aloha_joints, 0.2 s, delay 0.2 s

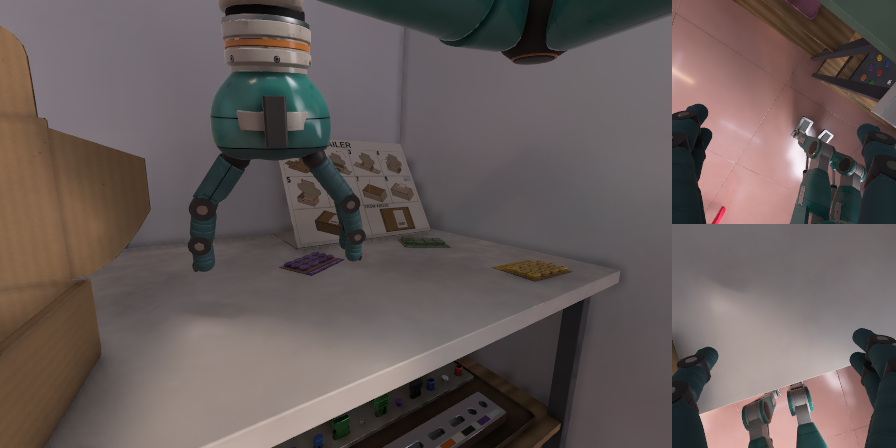R joints 114 62 -73 130 -96 94 18, 429 -123 883, 24 -10 -97, -25 -97 4, 120, tips 0 -69 146, 12 68 147, -12 68 147. L joints 101 143 -78 137 -72 75 -42, 277 454 914, 7 3 -100, 50 -87 1, 126, tips 0 75 145, 12 -74 147, -12 -74 147. Torso joints 374. Base. Camera 176 -45 953, 86 -47 -18, -48 -88 0
[1.771, 2.488, -1.363, 2.391, -1.265, 1.313, -0.725, 1.00, 0.000, 0.075, 0.145, 0.012, -0.074, 0.147, -0.012, -0.074, 0.147, 1.994, 1.077, -1.279, 2.272, -1.670, 1.642, 0.322, 0.95, 0.000, -0.069, 0.146, 0.012, 0.068, 0.147, -0.012, 0.068, 0.147, 0.374, 0.000, 0.000, 0.000]

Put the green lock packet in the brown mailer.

[1.770, 2.487, -1.363, 2.391, -1.266, 1.314, -0.724, 1.00, 0.000, 0.075, 0.145, 0.012, -0.074, 0.147, -0.012, -0.074, 0.147, 1.873, 1.348, -1.264, 2.182, -1.737, 1.546, 0.019, 0.95, 0.000, -0.068, 0.146, 0.012, 0.068, 0.147, -0.012, 0.068, 0.147, 0.374, 0.000, 0.000, 0.000]
